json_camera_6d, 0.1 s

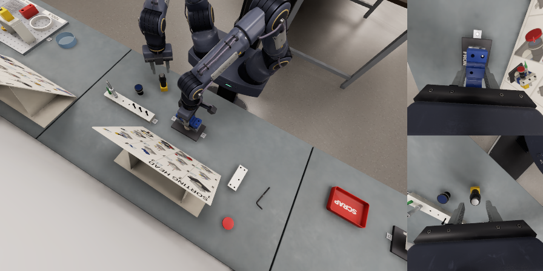R -190 -292 826, -9 39 92, 98 -15 16, 50. L -59 -72 795, -9 38 92, -51 78 -37, 40. Base. Camera 1648, 9 -39 -92
{"right": {"position": [-0.190, -0.292, 0.826], "rotation": [-0.194, -0.909, 0.369, 0.977, -0.145, 0.156], "gripper": 0.050}, "left": {"position": [-0.059, -0.072, 0.795], "rotation": [0.858, 0.498, -0.126, -0.506, 0.778, -0.373], "gripper": 0.040}, "base": [0.000, 0.000, 0.000]}

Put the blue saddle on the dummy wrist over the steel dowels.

{"right": {"position": [-0.191, -0.292, 0.826], "rotation": [-0.194, -0.909, 0.368, 0.977, -0.145, 0.156], "gripper": 0.050}, "left": {"position": [-0.059, -0.070, 0.800], "rotation": [0.858, 0.498, -0.126, -0.506, 0.778, -0.373], "gripper": 0.001}, "base": [0.000, 0.000, 0.000]}
